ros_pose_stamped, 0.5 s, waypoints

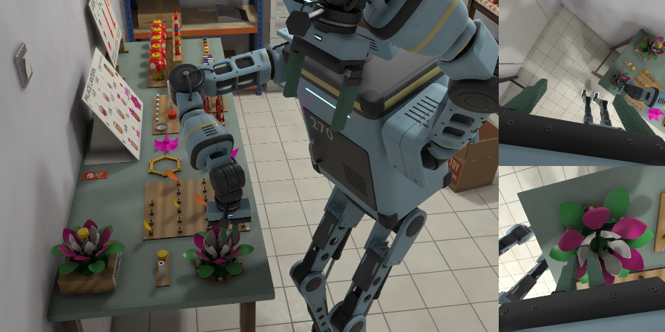R 399 -45 87, -1 -1 -100, 92 -40 -1, 17. L 445 318 688, 21 0 -98, 0 -100 0, 110. Base. Camera 898 867 1084, -42 -69 -59, -85 52 0
right_pose: {position: {x: 0.3994, y: -0.0454, z: 0.0871}, orientation: {x: 0.835, y: 0.550, z: -0.008, w: 0.001}}
right_gripper: {position: 0.0166}
left_pose: {position: {x: 0.4454, y: 0.3181, z: 0.6877}, orientation: {x: 0.995, y: 0.000, z: 0.105, w: 0.000}}
left_gripper: {position: 0.1100}
base: {forward: 0.0000, left: 0.0000, turn_left: 0.000}

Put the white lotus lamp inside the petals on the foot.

right_pose: {position: {x: 0.4189, y: -0.0500, z: 0.1259}, orientation: {x: 0.867, y: 0.497, z: -0.008, w: 0.000}}
left_pose: {position: {x: 0.4453, y: 0.3182, z: 0.6876}, orientation: {x: 0.994, y: 0.000, z: 0.105, w: 0.000}}
